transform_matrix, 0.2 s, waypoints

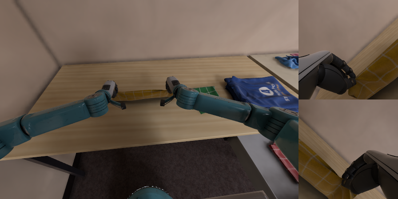R 603 -159 895, 45 0 -89, 89 0 45, 0, tips 14 43 122, 20 57 126, 5 55 125. L 602 134 894, 45 -1 -89, -89 0 -45, 0, tips 19 -44 122, 24 -57 125, 5 -50 123. Base. Head -6 49. Camera 157 -8 1330, 66 -7 -75, -10 -99 0
right matrix: -0.001 0.892 0.453 0.603 1.000 0.002 -0.002 -0.159 -0.003 0.453 -0.892 0.895; gripper: 0.000; thumb: 0.014 0.043 0.122; index: 0.020 0.057 0.126; middle: 0.005 0.055 0.125
left matrix: -0.005 -0.894 0.447 0.602 -1.000 0.002 -0.006 0.134 0.005 -0.447 -0.894 0.894; gripper: 0.000; thumb: 0.019 -0.044 0.122; index: 0.024 -0.057 0.125; middle: 0.005 -0.050 0.123
base: 0.000 0.000 0.000
head: -0.100 0.849

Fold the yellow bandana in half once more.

right matrix: -0.002 0.893 0.450 0.585 1.000 0.002 -0.001 -0.159 -0.002 0.450 -0.893 0.878; thumb: 0.018 0.064 0.113; index: 0.020 0.039 0.117; middle: 0.005 0.048 0.121
left matrix: -0.004 -0.892 0.452 0.585 -1.000 0.003 -0.002 0.135 0.000 -0.452 -0.892 0.879; thumb: 0.018 -0.063 0.112; index: 0.020 -0.040 0.118; middle: 0.004 -0.048 0.121
